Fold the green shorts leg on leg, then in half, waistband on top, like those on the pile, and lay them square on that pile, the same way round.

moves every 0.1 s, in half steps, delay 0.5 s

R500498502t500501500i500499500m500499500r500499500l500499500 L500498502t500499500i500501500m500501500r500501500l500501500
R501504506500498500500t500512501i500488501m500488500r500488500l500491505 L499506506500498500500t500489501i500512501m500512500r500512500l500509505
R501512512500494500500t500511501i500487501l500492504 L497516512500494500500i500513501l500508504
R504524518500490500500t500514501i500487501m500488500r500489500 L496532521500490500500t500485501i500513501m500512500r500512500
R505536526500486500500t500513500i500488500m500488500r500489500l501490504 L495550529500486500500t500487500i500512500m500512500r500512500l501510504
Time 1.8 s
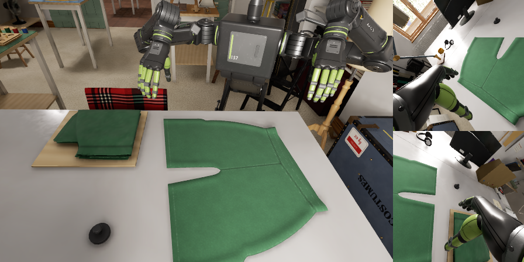C541 R473594412501600501465501406096t515488623i521606624m504606625r487607622l472604602e449584492 L592581398499600500534500594096t515512623i521394624m504394625r487393622l472396602e664572436

R505544530498484500500t500513500i500489500m500488500r500488500l500487502 L494560533500482500500t500487500i500511500m500512500r500512500l500513502
R506546532500482500500t500512500i500490500m500488500r500488500l500487501 L492562533500480500500t500488500i500510500m500512500r500512500l500513501
R508546531500482500500t500502500i500501500m500499500r500493500l500495500 L492562533500480500500t500498500i500499500m500501500r500506500l500505500
R508546531500482500500t501511499i500495499m500498499r500494500l500498499 L492562535500482500500t500489499i500505499m500502499r500505500l500502499
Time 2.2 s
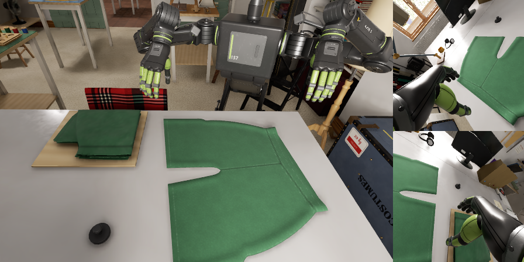C541 R473597414500600501469501405078t515500624i521592626m504594625r488595622l472595607e447586494 L591585400499600500531500595079t515500624i521408626m504406625r488405622l472405607e665573436

R508546531500482498500t500502500i500496500m500495500l500499500 L492562535500482498500t500497500i500504500m500505500r500504500l500501500
R506546532500482498500t500503500i500495500m500495500 L492564535500482498500i500505500m500505500r500503500
R506546532500482500500m500496500 L494562533500482500500m500504500e485512490
R508546531500482500500t500512498i500494499 L494562533500482500500t501489498i500506499
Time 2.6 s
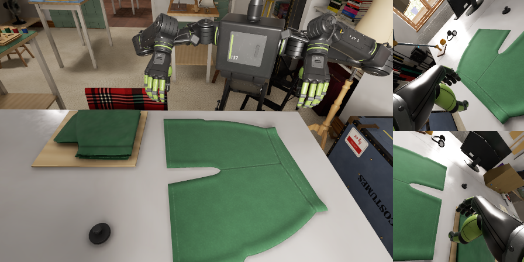C541 R474605419500600501480501402053t515513624i521581626m504582625r488582622l473581609e444590500 L590597406499600500518500598053t515487624i521419626m504418625r488418622l473419609e666576436

R507546529500482500500t499500500i500499500m500499500 L494560533500480500500t500501500i500501500m500501500
R507544529500482500500t500498500i500501500 L494562533502480500500t500502500i500499500
R505538526500486500500 L495552529500484500500e472508485
R504526520500490500500 L496536523500490500500e479490490
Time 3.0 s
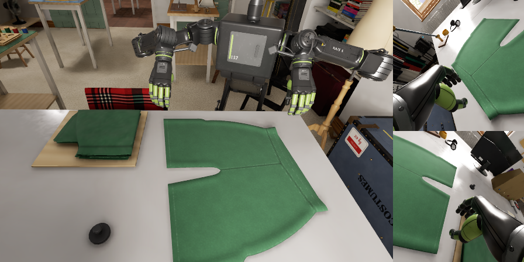C541 R476617427500600500495500400046t515517624i521577626m504578625r488578622l473580609e440597511 L588613414500600500503500600046t515483624i521423626m504422625r488422622l473420609e663580434

R503514512498494500500 L497518512500494500500e489488493
Le496492498
L502500502
hold
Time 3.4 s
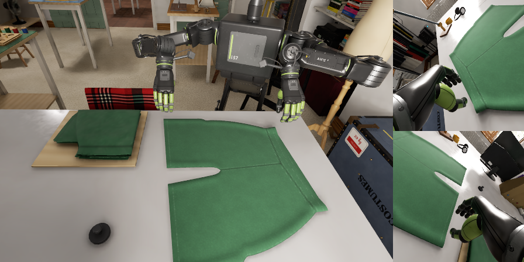C541 R477627432500600500507500400044t515518624i521576625m504577625r488578622l473580609e438600519 L586626420500600500489500599044t515483624i521424625m504423625r488422622l473420609e658584430

R500492502500500500500
hold
R500502502 L500502500
R500516502 L498516500
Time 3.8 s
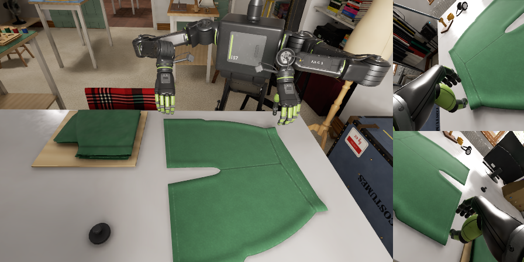C541 R477630434500600500510500400045t515517624i521577625m504577625r488578622l473580609e438602521 L585629421500600500486500599045t515483624i521423625m504423625r488422622l473420609e656583429

R499532506 L496532500
R497544508 L496542500
R495550509 L494548501
R497552510 L494550501
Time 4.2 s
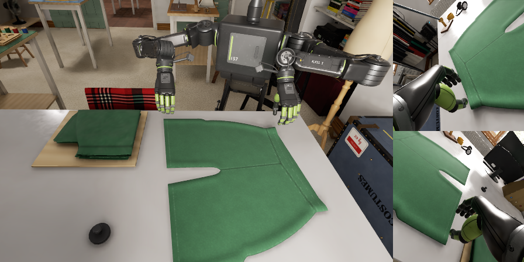C541 R477629434500600500510500401045t515517624i521577625m504577625r488578622l473580609e438602521 L585629421500600500486500599045t515483624i521423625m504423625r488422622l473420609e656582429

R497552510 L494550503
R497546508 L496544502
R497536506 L496534500
R498518504 L498518500
